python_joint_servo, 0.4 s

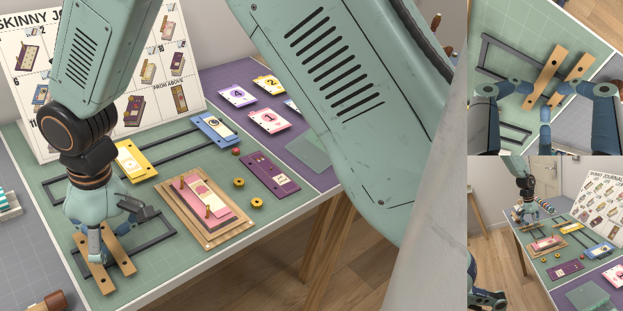R joints -21 34 112 -7 26 -62, 405 167 27, 0 -1 -100, 1 100 -1, 40, tips 0 -28 133, 24 14 132, -24 14 133. Torso joints 274. Base. Camera -40 278 582, 59 -50 -64, -59 -80 7
arm.servo_j([-0.372, 0.595, 1.962, -0.129, 0.459, -1.080])
arm.gripper.move(0.040)
arm.move_thumb(0.000, -0.028, 0.133)
arm.move_index(0.024, 0.014, 0.132)
arm.move_middle(-0.024, 0.014, 0.133)
torso.move(0.274)
base.move(0.000, 0.000, 0.000)

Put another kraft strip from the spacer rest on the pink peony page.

arm.servo_j([-0.368, 0.601, 1.964, -0.123, 0.449, -1.092])
arm.move_middle(-0.025, 0.014, 0.132)
